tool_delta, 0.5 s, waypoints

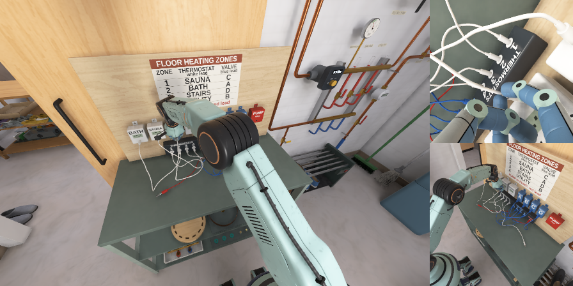R -206 498 596, -11 93 35, -27 -37 89, 15, tips 0 28 102, 9 3 145, -8 3 145. Base. Camera 684, 0 66 75, 100 0 0

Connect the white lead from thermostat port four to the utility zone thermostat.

R501505497500500500485i488496494m510496494 B500500500
